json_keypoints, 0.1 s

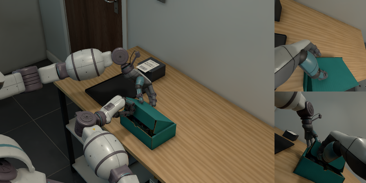R 754 48 118, 71 0 -70, 70 0 71, 0, tips 21 49 153, 30 64 154, 6 60 152. L 874 58 106, -40 -77 -50, -78 0 62, 78, tips 25 -9 154, 29 -104 155, 6 -110 155. Base. Camera -7 -922 1153, 51 61 -60, 77 -64 0
{"right": {"points": [669.1, 47.1, 202.6, 747.2, 47.7, 111.0, 761.3, 47.6, 125.2], "thumb": [20.7, 48.7, 152.8], "index": [29.8, 64.1, 154.4], "middle": [6.3, 60.2, 152.5]}, "left": {"points": [922.1, 149.9, 166.7, 836.1, 57.9, 136.4, 912.7, 58.0, 75.8], "thumb": [24.5, -9.2, 153.7], "index": [29.4, -104.2, 154.7], "middle": [5.7, -110.5, 154.8]}, "base": [0.0, 0.0, 0.000]}

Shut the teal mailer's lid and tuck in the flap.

{"right": {"points": [666.2, 47.7, 192.5, 744.2, 48.2, 100.7, 758.3, 48.1, 114.9], "thumb": [21.7, 51.3, 152.3], "index": [30.4, 62.2, 153.9], "middle": [6.2, 63.0, 153.8]}, "left": {"points": [911.8, 148.1, 166.2, 830.8, 56.3, 124.7, 913.0, 56.9, 74.6], "thumb": [21.8, -10.0, 153.7], "index": [29.4, -104.0, 154.7], "middle": [6.3, -108.1, 154.6]}, "base": [-0.1, -0.1, 0.000]}
